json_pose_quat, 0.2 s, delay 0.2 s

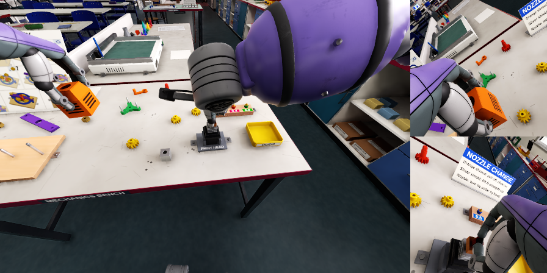R 507 23 95, 8 -1 -100, 99 -9 8, 3, tips 18 33 106, 18 59 108, 7 43 64, -10 41 57. L 426 320 207, 0 0 -100, -97 -24 0, 45, tips 15 -18 124, 24 -78 125, 6 -78 125, -10 -44 55. Camera 196 9 378, 66 8 -75, 12 -99 0
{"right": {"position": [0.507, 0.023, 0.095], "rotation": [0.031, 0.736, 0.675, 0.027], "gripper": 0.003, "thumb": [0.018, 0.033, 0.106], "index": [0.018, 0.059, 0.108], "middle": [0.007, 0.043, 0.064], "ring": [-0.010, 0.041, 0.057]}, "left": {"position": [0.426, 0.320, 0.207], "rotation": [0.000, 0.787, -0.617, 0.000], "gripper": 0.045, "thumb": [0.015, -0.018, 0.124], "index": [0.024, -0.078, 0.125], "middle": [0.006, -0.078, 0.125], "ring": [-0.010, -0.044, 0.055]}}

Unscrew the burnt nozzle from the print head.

{"right": {"position": [0.509, 0.024, 0.095], "rotation": [0.016, 0.412, 0.910, 0.040], "gripper": 0.000, "thumb": [0.018, 0.035, 0.105], "index": [0.018, 0.056, 0.107], "middle": [0.007, 0.044, 0.063], "ring": [-0.010, 0.042, 0.056]}, "left": {"position": [0.427, 0.320, 0.207], "gripper": 0.029, "thumb": [0.017, -0.037, 0.121], "index": [0.023, -0.068, 0.124], "middle": [0.006, -0.069, 0.123]}}
